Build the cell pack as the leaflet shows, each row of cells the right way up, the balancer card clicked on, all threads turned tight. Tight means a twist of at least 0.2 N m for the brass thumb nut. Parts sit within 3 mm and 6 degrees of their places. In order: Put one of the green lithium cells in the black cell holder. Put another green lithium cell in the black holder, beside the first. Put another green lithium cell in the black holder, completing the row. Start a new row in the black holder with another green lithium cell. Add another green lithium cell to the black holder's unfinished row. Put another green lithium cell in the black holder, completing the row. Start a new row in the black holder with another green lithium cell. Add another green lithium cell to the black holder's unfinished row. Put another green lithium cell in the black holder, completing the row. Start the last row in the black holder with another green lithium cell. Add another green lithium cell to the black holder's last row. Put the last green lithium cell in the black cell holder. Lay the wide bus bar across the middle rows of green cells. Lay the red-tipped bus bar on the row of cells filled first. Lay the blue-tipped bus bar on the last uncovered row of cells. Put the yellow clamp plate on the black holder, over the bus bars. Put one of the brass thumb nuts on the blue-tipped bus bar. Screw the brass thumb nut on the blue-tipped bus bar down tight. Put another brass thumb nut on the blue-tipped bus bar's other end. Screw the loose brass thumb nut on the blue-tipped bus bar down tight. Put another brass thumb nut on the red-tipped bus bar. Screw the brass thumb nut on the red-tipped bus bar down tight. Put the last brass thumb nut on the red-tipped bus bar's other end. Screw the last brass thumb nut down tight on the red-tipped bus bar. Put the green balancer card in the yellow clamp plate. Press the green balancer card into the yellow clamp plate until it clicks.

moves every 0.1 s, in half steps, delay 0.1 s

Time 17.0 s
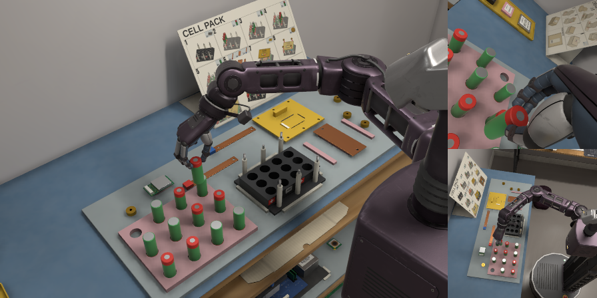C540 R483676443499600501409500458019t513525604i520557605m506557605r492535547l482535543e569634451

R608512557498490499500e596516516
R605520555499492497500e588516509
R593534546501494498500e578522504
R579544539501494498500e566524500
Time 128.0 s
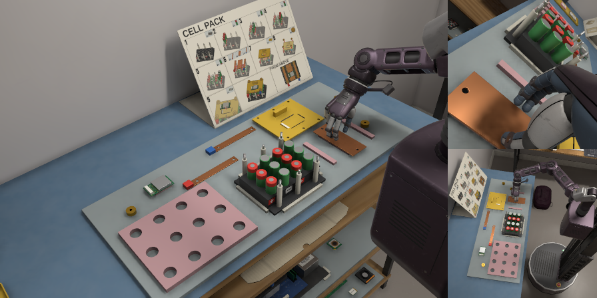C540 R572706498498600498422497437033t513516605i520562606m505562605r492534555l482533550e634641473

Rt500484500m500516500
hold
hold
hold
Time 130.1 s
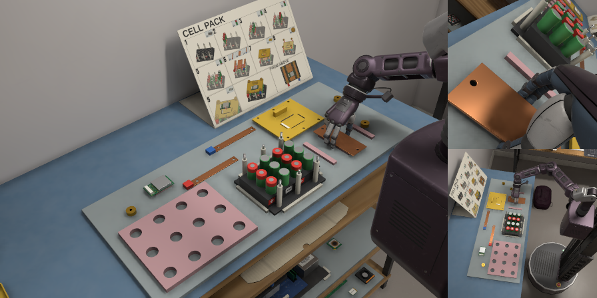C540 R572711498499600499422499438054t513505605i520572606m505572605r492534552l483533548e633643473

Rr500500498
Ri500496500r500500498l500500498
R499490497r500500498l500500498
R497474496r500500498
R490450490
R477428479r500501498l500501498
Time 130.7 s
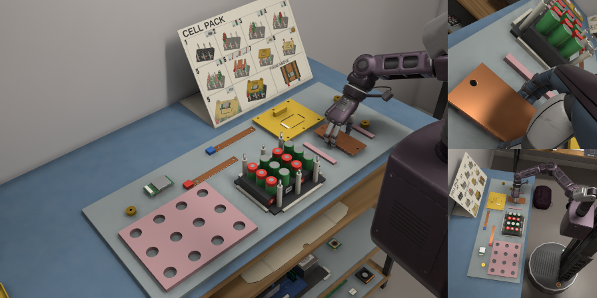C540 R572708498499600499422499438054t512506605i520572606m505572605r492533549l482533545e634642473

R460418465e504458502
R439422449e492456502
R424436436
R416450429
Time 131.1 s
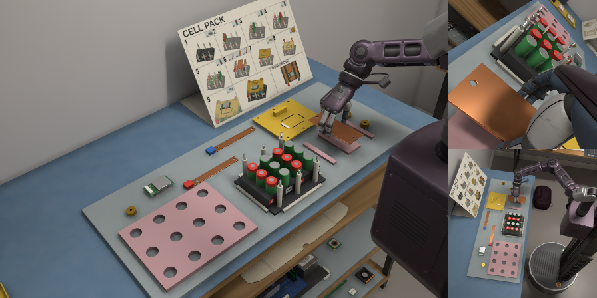C540 R565696492499600500422499438054t512506605i520572606m505572605r492534548l482534544e634636473

R414458428t501510500r500501499l500501500
R411464424e451476510
R411470424e445474509
R410474423e434472508
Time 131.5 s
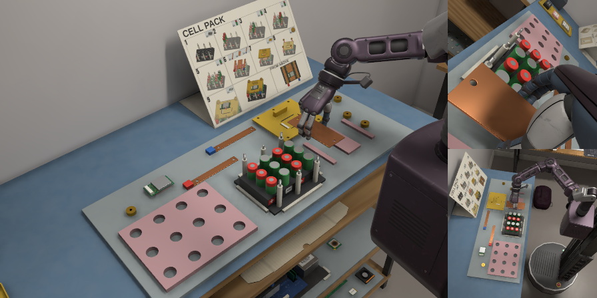C540 R549687479499600500422499438053t513506605i520572606m505572605r492535547l482534543e627631475

R413486425e431480506
R421500432e435490503
R438516446e440500501
R464526467
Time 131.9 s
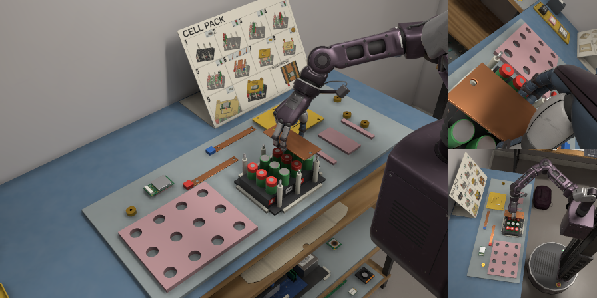C540 R530685463499600499422499438053t513506605i520572606m505572605r492535547l482535543e610627476

R485526482
R495514493
hold
hold
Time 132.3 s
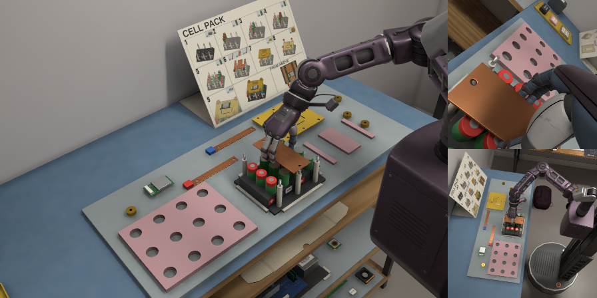C540 R527690461499600499422499438053t513506605i520572606m505572605r492535547l482535543e607628476

hold
hold
R501502498502500501500
R499508497502498501500
R500510496503498499500
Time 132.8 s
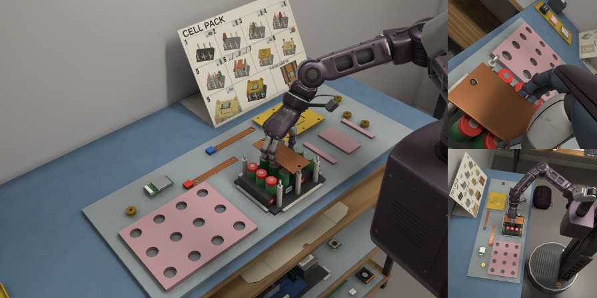C540 R527690461499600500422499438053t513506605i520572606m505572605r492535547l482535543e607628476

R500510496
R500510496
R499512497
R499512497
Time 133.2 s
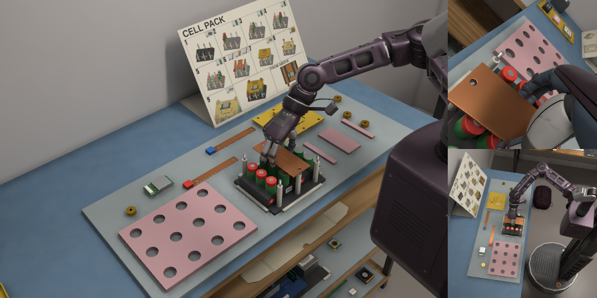C540 R527693460499600501422500437053t513506605i520572606m505572605r492535547l482535543e607630477

R499512497
R499510497
R499496497
hold
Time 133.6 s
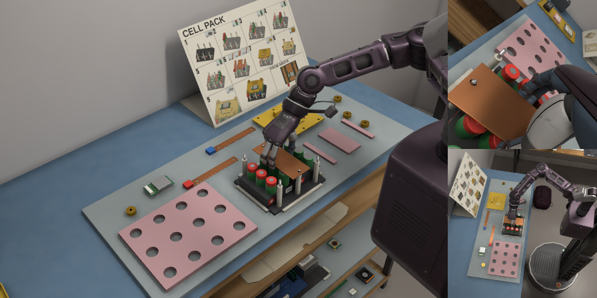C540 R527693460499600501422500437054t513506605i520572606m505572605r492535547l482535543e607630477

hold
hold
hold
hold
R501500498t500505500i500498500m500497500
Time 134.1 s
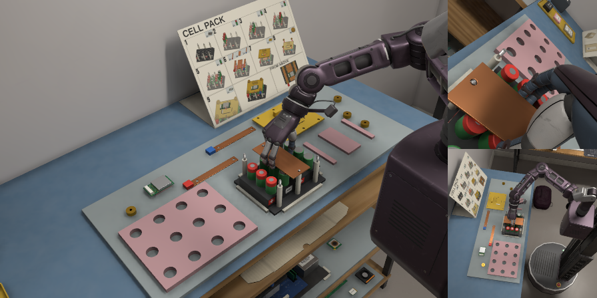C540 R527693460499600501422500437054t513506605i520572606m505572605r492535547l482535543e607631477

Rt500501500i500499500m500499500
Rt500498500i500502500m500502500
R499500497t500496500i500504500m500504500
Rt500494500i500506500m500507500r500500501l500500501
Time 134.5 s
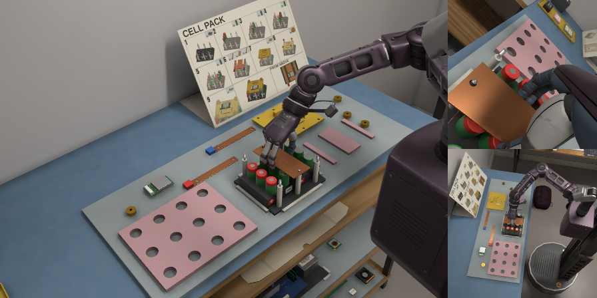C540 R527693460499600501422500437056t513505605i520574606m505574605r492535547l482535543e607631477

Rt500493500i500505500r500499503
Rt500496500l500499504
Rt500499500m500501500r500499506l500499503
R499490497
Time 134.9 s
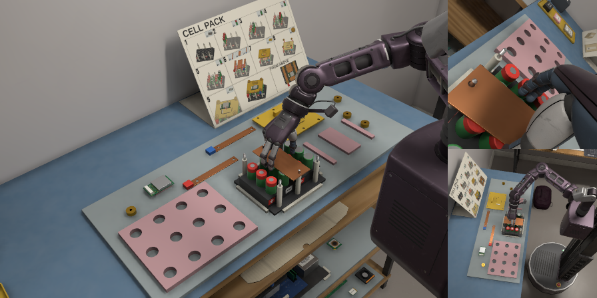C540 R527693461499600501422500437069t513498605i520579606m505580606r492534551l482534546e607631477

R497474496500502500500l500500501
R488458498500510500500r500500502l501499503
R470454497500522500500
R450460496500532500500r500500501
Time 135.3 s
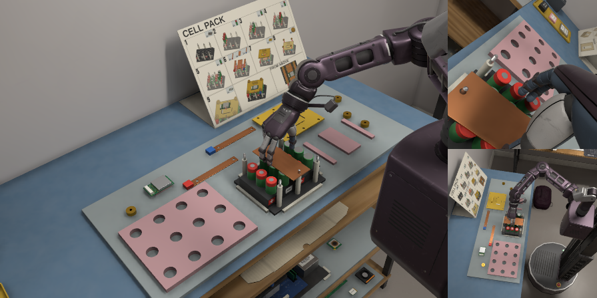C540 R525687461499600500418499442068t513498605i520579606m505580606r492534555l482533549e606627476

R437478495500538500500e454456489
R434492496500540500500
R437500498502542501500
R442504498502542501500
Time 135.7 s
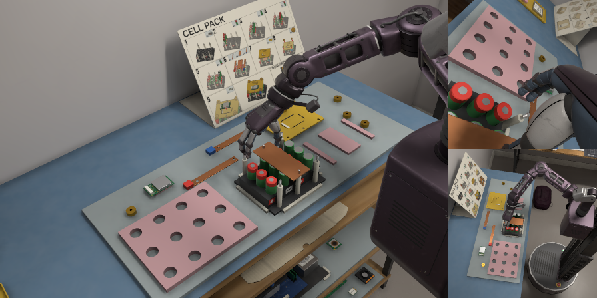C540 R512685460500600500406500466068t513498605i520579606m505580606r492534555l482533550e596619473

R445508497501540503500
R445510497499540502500
R446510498500542500500e433462464
R449510497500542500500e439476467
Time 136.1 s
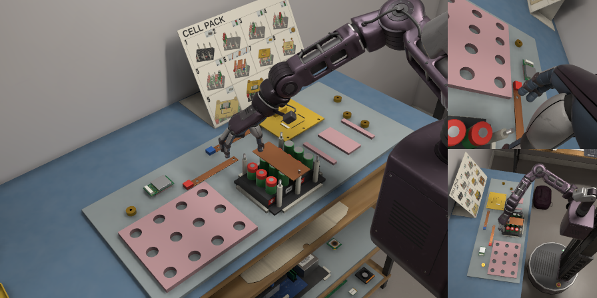C540 R503686460499600500401499489068t513498605i520579606m505580606r492534555l482533550e587613469

R450510496500544500500e445498475
R450512496500544500500e454520484
R449512497502542501500e459538491
R449514497502542501500e460552494
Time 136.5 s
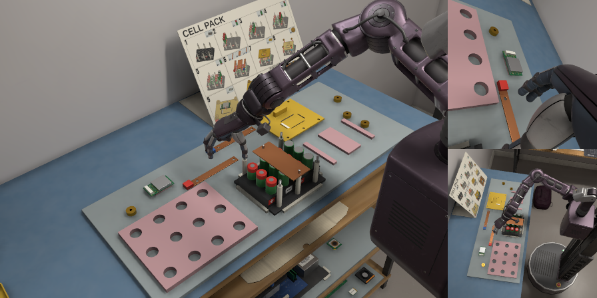C540 R492689460500600500402500521068t513498605i520579606m505580606r492534555l482533550e574614464

R449514497500542500500e461558492
R451516498500544500500e454554484
R449520497500542500500e445546472
R447524496502542501500e441552466
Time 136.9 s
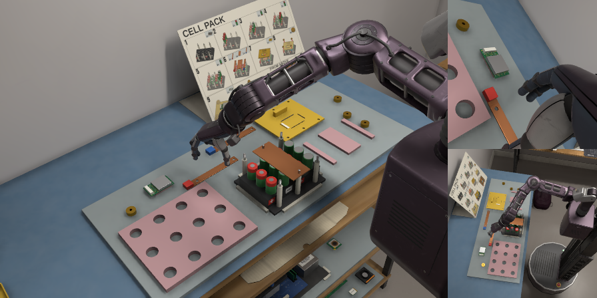C540 R484692460500600500410500544068t513498605i520579606m505580606r492534555l482533550e568622463

R446528495502542501500e441566461
R447534496502542501500e446574457
R451542498500538500500
R461546497500532500500e458572448
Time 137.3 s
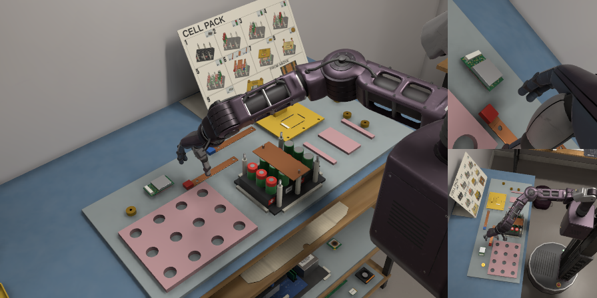C540 R472699460501600500428500570068t513498605i520579606m505580606r492534555l482533550e554637452

R477544497502524501500e472566460
R490536497502516501500e485550474
R498520499
hold
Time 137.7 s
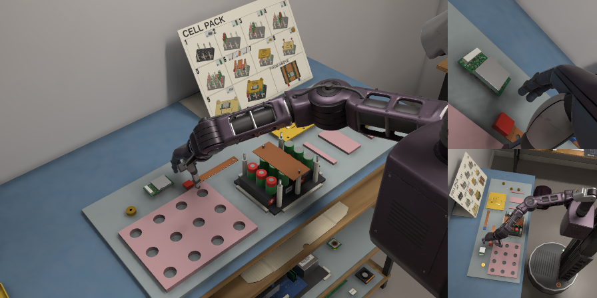C540 R469705460500600500437500578068t513498605i520579606m505580606r492534555l482533550e550646447

hold
hold
Rt500504500i500497500m500496500
Rt500511500i500489500m500488500
Rt500511500
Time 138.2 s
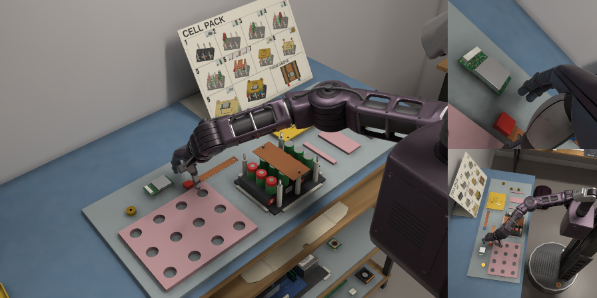C540 R469706460500600500437500578065t513500605i520578606m505578606r492534555l482533550e550647446

Rt500510500i500490500m500488500
Rt500510500i500489500m500489500
Rt500509500i500495500m500494500
Rt500503500i500494500m500495500
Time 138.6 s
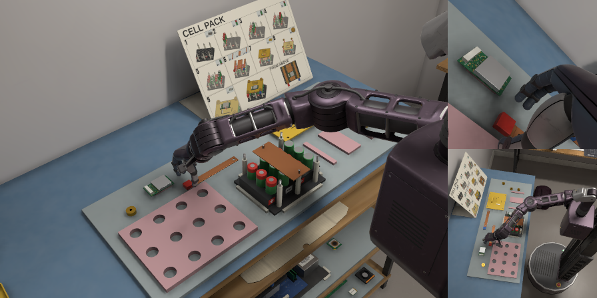C540 R469706460500600500437500578041t513512605i520566606m505565606r492534555l482533550e550647446

Rt500504500
Rt500502499i500496499m500497499
Rt500508499i499495499m500496499r500500498l500501499
Rt500501500i500500499m500500499r500500501l500500501
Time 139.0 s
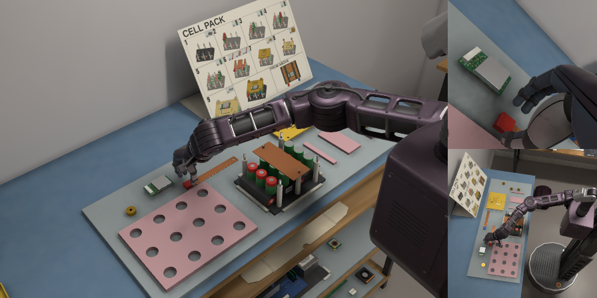C540 R469706460500600500437500578028t513518604i520559605m505559605r492534555l482533550e550647446

R498502499i500501500m500501500r500500501
R497506501t500498500l500500501
R496510503
R498512504e503520495
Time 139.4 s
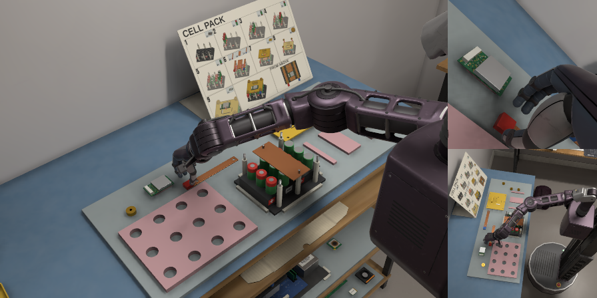C540 R468707460500600500437500578027t513519604i520559605m505559605r492534556l482533550e550648446

R499512502e505522496
R502510501e504518497
R500504500e504512497
R498502499e500512496
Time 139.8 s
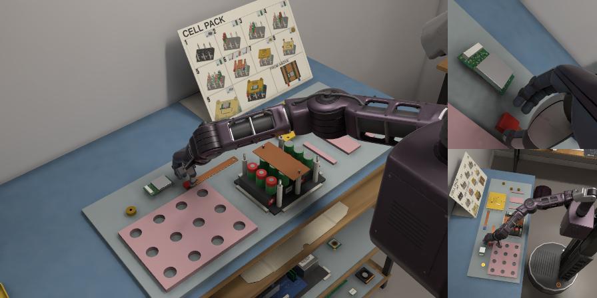C540 R468709461500600500437500578027t513519604i520559605m505559605r492534556l482533550e550651445

R497504501e499514493
R496506503
R499508502
R499508502
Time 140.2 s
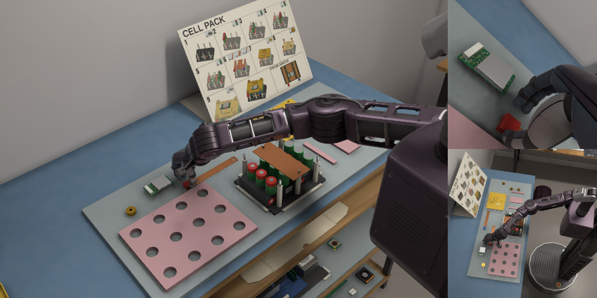C540 R467709461500600500437500578029t513518604i520559605m505559605r492534556l482533550e550653443

R499508502e500512496
R498504499t500502500e503514495
hold
hold
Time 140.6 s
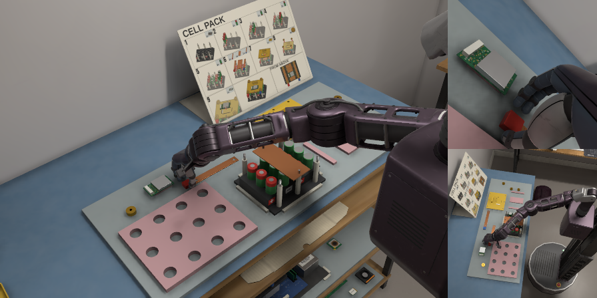C540 R467711462500600500437500578028t513518604i520559605m505559605r492534556l482533550e550655443

Rt500502500
R501500498t500501500i500499500m500498500
Ri500491500m500491500
Rt500508498i500497499m500497499r500500499l500500499
Rt501518495i499494498m500495497r500500497l500500498
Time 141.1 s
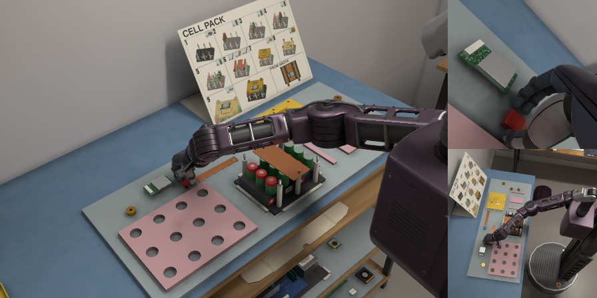C540 R467711462500600500437500578023t513519604i520555605m505555605r492534556l482533550e550655443

Rt503527491i498493497m500493496
Ri498490497l501500498
Ri499487496m499489496r500500498l501500498
R501488498t502520492i499485496m499488496r500500498
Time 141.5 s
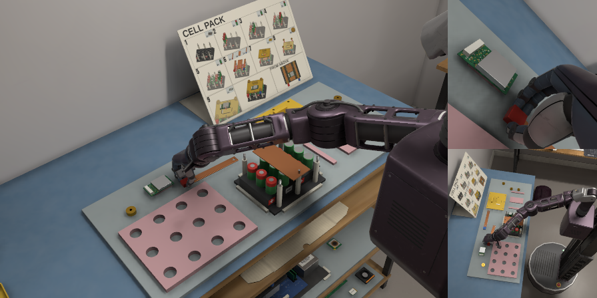C540 R467711462500600500437500578015t513528603i519556605m506555604r492534553l482533548e550655443

R501476498t502521491r500500498l500500498
R499468497503500495500t502522491r500500498l500500498
R499466497508500489500
R498470495512500486500r500500498l500500498
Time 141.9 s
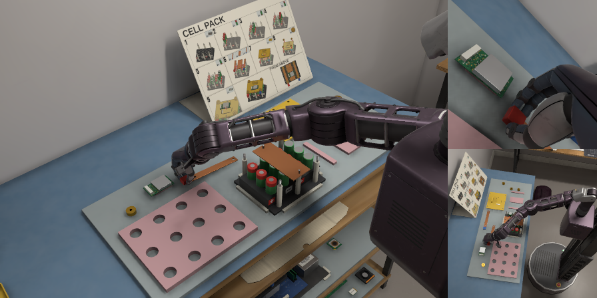C540 R467707462502600502437500578014t513527604i520554605m505554604r492534550l482533546e549653442

R498474495511500488500
R500484496507500492500
Rr499501498l500501499
hold
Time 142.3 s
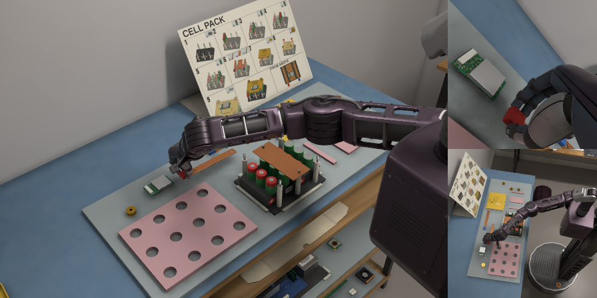C540 R467703461509599507437500578014t513527604i520554605m505554605r492534549l482533544e546650440

hold
R504480497500494500500
R507462495500486500500
R521446491499478502500
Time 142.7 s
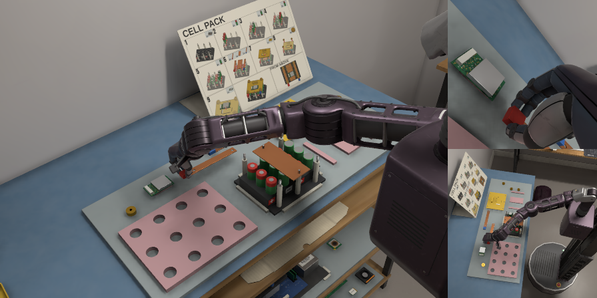C540 R467701461509599508435500576014t513527604i520554605m505554605r491535548l482534543e548649442

R534442484499470502500e550468571
R547446480501464503500
R555456475501460503500
R558466473499458502500e570480563
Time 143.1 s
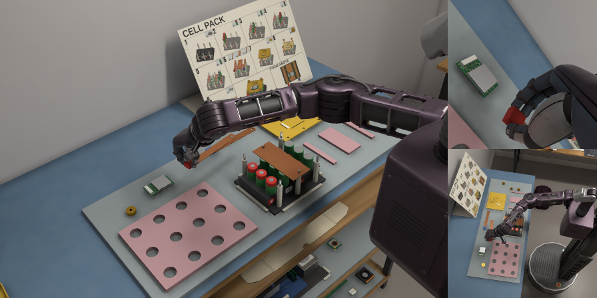C540 R473692459506599509423499564014t513527604i520554605m505554605r491535547l482534543e555644453

R558474473500458500500e564478553
R556482473500458500500e564486546
R554488472500460500500e559492539
R553488474502460501500e561496535
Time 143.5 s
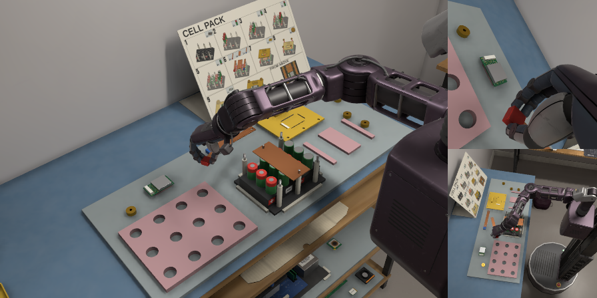C540 R484687454502599511408497540014t513527604i520554605m505554605r491535547l482534543e568641464

R554492472502458501500e554492530
R551494473502458501500
R551492473503458499500
R553492474503460499500m499488494r500501499l500501499
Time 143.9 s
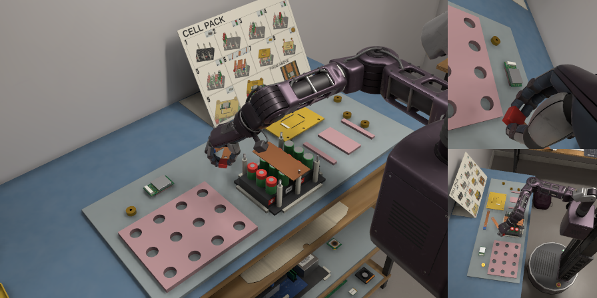C540 R495685449497599512401496510014t513527604i520554605m505554605r491535547l482534543e582640471

R553492474504458500500
R553494474504458500500
R554494472504458500500
R555494471504460500500
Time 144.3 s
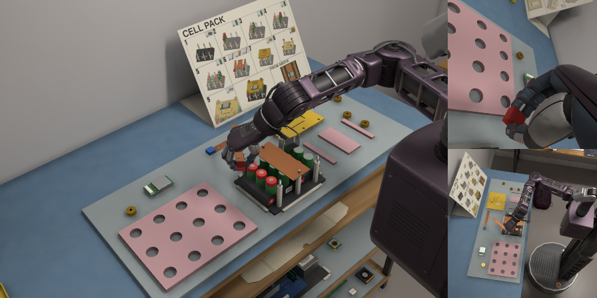C540 R504684445493599514401495486014t513526604i520554605m504553604r491535547l482535543e589639474

R556494472505460498500
R560496469505460498500
R563498468507460499500
R566502467507462499500
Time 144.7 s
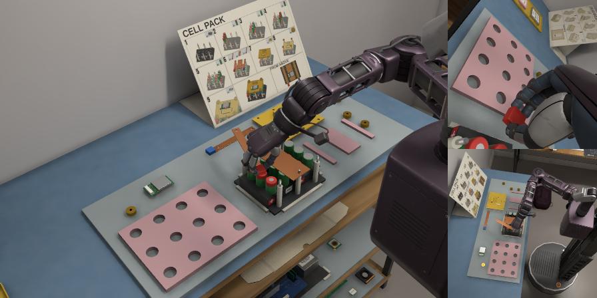C540 R516683439489598515410496457014t513526604i520554605m504553604r491535547l482535543e601637476

R565506469505466498500e545488506
R553514474504474497500e535494503
R537518479504482497500
R518516487503490499500
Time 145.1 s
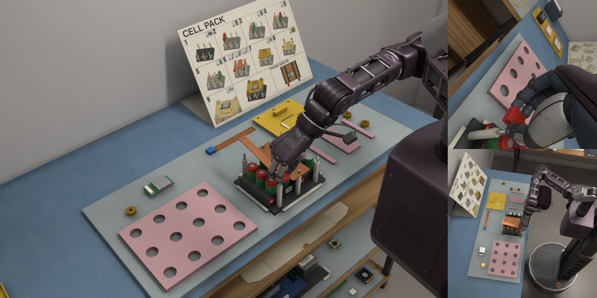C540 R528684434486598516421499439014t513526604i520554605m504553604r491535547l482535543e608637477

hold
hold
hold
hold
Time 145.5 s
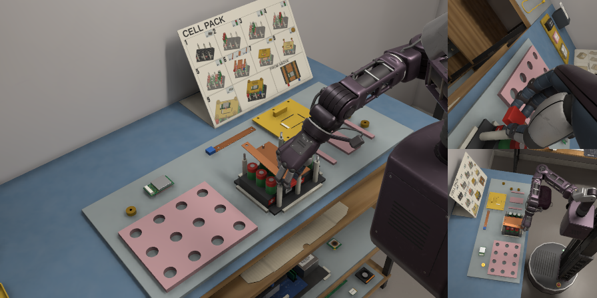C540 R529686433486598516423499436014t513526604i520554605m504553604r491535547l482535543e609637477

hold
R499502497500498500500
R497504496498494504500
R495506497495492502500
R496504500489496496500
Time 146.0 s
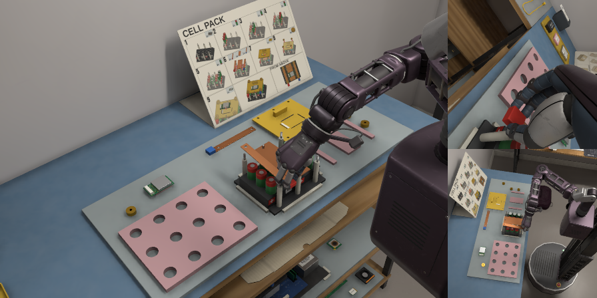C540 R529687433484598514425497434014t513526604i520554605m504553604r491535547l482535543e609638477

R496504500489498492500
R498506499492500493500
R499510497
R499512497498500499500
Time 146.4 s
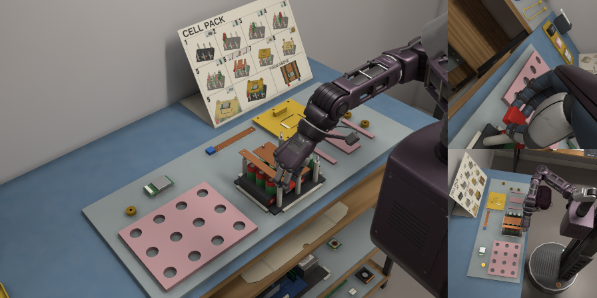C540 R529688433488599508425497434014t513526604i520554605m504553604r491535547l482535543e608639477

R499512497498500499500
R498512499
R498512499
R498512499498500499500
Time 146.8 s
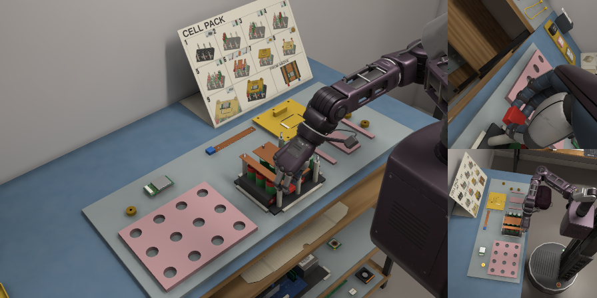C540 R529691433489599507425496434014t513526604i520554605m504553604r491535547l482535543e608641477

R499510497
R499506497
R499502497
hold
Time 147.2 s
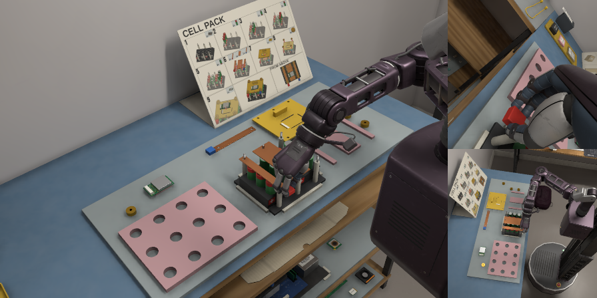C540 R529692433489599506425496434014t513526604i520554605m504553604r491535547l482535543e608642477

hold
Rt501512497i499493498m500494498
Rt501500500i500499500m500499500
Rt500498500i500502500m500502500
Rt500497500i500505500m500504500
Rt500493500i500508500m500508500r500500501l500500501
